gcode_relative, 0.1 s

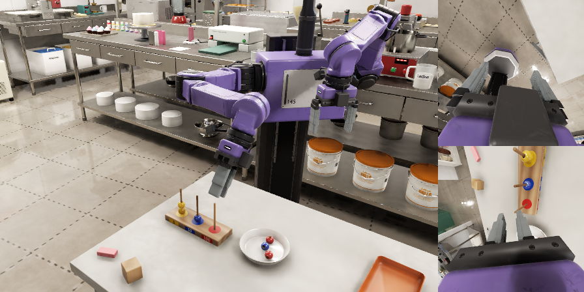R 648 -416 130, 30 -42 -86, -71 50 -49, 25. L 483 -66 210, 0 0 -100, 0 -100 0, 94. Camera 1368 -521 595, -89 13 -43, 14 99 1

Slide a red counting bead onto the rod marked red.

T1 G91 G1 X9.9 Y9.1 Z-2.4 A3.6 B-4.5 C-5.2 S24.9
